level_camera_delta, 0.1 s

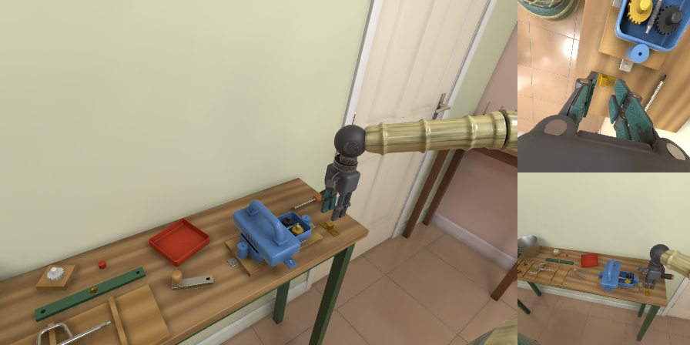R 268 571 719, 0 100 0, -56 0 83, 30. Base. Camera 1514, 4 53 84, 100 -7 0

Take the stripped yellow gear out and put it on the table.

R474479487500500500500 B500500500
